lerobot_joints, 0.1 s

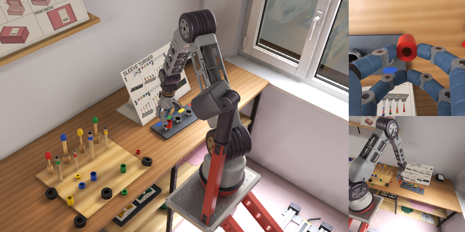R joints 24 38 120 1 23 -110, 681 -190 142, 0 1 -100, 8 100 1, 20, tips 18 -18 146, 18 19 146, -18 5 142, -18 -6 142. Torso joints 475. Base. Camera -217 962 1425, 45 -61 -65, -77 -64 6
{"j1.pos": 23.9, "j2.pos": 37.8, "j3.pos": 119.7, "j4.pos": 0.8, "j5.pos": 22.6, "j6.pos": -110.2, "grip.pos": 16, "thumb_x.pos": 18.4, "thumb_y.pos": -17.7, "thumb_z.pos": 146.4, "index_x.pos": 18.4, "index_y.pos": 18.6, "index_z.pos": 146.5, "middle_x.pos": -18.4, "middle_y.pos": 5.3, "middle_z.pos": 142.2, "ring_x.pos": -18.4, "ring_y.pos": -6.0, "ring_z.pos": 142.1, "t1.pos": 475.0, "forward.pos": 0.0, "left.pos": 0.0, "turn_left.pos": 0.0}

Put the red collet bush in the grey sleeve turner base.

{"j1.pos": 29.1, "j2.pos": 39.2, "j3.pos": 114.1, "j4.pos": 0.1, "j5.pos": 26.6, "j6.pos": -114.7, "grip.pos": 4, "thumb_x.pos": 18.4, "thumb_y.pos": -1.0, "thumb_z.pos": 139.6, "index_x.pos": 18.4, "index_y.pos": -5.6, "index_z.pos": 135.8, "middle_x.pos": -18.4, "middle_y.pos": -5.0, "middle_z.pos": 136.6, "ring_x.pos": -18.4, "ring_y.pos": 4.1, "ring_z.pos": 136.8, "t1.pos": 475.1, "forward.pos": 0.0, "left.pos": -0.1, "turn_left.pos": 0.0}
